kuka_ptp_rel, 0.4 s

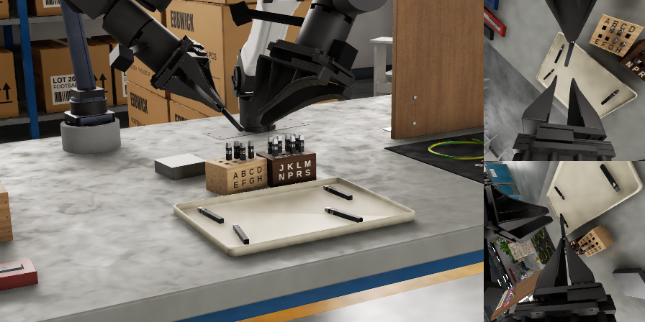R joints 54 5 120 5 100 -93, 390 31 130, 59 51 -63, -33 -56 -76, 5. L joints 19 45 47 79 63 35, 457 57 124, -1 -48 -88, -25 85 -46, 25. Camera 1297 -476 330, -83 50 -26, 52 85 -3

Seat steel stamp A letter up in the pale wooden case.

R: PTP_REL {A1 -1.68, A2 3.57, A3 -14.48, A4 20.06, A5 -7.45, A6 15.25}
R: GRIP(0.0)
L: PTP_REL {A1 1.22, A2 5.41, A3 -9.36, A4 -2.49, A5 18.49, A6 -2.45}
